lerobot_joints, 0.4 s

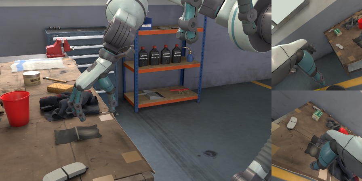R joints -26 136 44 112 72 -53 81, 747 -214 933, -12 2 -99, 98 -14 -12, 76, tips 22 10 153, 30 106 155, 6 107 155. L joints 113 45 -43 120 68 -114 57, 652 186 1226, 0 0 -100, -100 0 0, 119, tips 22 14 152, 30 -130 154, 6 -130 154. Torso joints 386. Camera 985 520 1272, -43 -84 -33, -89 46 0
{"right_j1.pos": -26.5, "right_j2.pos": 135.8, "right_j3.pos": 44.5, "right_j4.pos": 111.8, "right_j5.pos": 71.6, "right_j6.pos": -53.1, "right_j7.pos": 81.3, "right_grip.pos": 64, "right_thumb_x.pos": 21.6, "right_thumb_y.pos": 9.8, "right_thumb_z.pos": 153.3, "right_index_x.pos": 29.7, "right_index_y.pos": 106.1, "right_index_z.pos": 154.8, "right_middle_x.pos": 5.6, "right_middle_y.pos": 106.5, "right_middle_z.pos": 154.5, "left_j1.pos": 112.9, "left_j2.pos": 45.2, "left_j3.pos": -42.8, "left_j4.pos": 120.0, "left_j5.pos": 68.0, "left_j6.pos": -113.8, "left_j7.pos": 57.0, "left_grip.pos": 100, "left_thumb_x.pos": 21.5, "left_thumb_y.pos": 13.6, "left_thumb_z.pos": 151.9, "left_index_x.pos": 29.9, "left_index_y.pos": -129.6, "left_index_z.pos": 153.6, "left_middle_x.pos": 5.8, "left_middle_y.pos": -130.1, "left_middle_z.pos": 154.5, "t1.pos": 386.5}

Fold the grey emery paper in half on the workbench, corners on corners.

{"right_j1.pos": -29.0, "right_j2.pos": 137.3, "right_j3.pos": 44.2, "right_j4.pos": 109.6, "right_j5.pos": 70.1, "right_j6.pos": -51.4, "right_j7.pos": 82.2, "right_grip.pos": 64, "right_thumb_x.pos": 21.5, "right_thumb_y.pos": 10.1, "right_thumb_z.pos": 153.2, "right_index_x.pos": 29.7, "right_index_y.pos": 106.5, "right_index_z.pos": 154.9, "right_middle_x.pos": 5.4, "right_middle_y.pos": 106.6, "right_middle_z.pos": 154.5, "left_j1.pos": 112.9, "left_j2.pos": 45.2, "left_j3.pos": -42.8, "left_j4.pos": 120.0, "left_j5.pos": 68.1, "left_j6.pos": -113.8, "left_j7.pos": 57.0, "left_grip.pos": 100, "left_thumb_x.pos": 21.5, "left_thumb_y.pos": 13.6, "left_thumb_z.pos": 151.9, "left_index_x.pos": 29.9, "left_index_y.pos": -129.6, "left_index_z.pos": 153.6, "left_middle_x.pos": 5.8, "left_middle_y.pos": -130.1, "left_middle_z.pos": 154.5, "t1.pos": 386.4}
